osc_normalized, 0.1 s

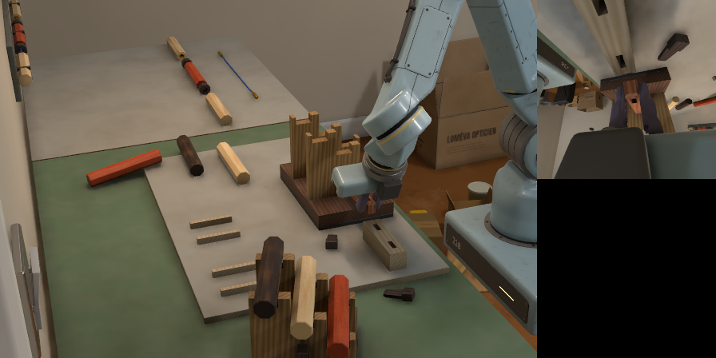R 403 52 81, 0 -42 -91, 100 0 0, 15. Camera 906 1202 751, -24 -86 -45, -96 29 -4

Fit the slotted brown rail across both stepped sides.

[-0.003, -0.073, -0.004, 0.000, 0.000, 0.000, 1.00]
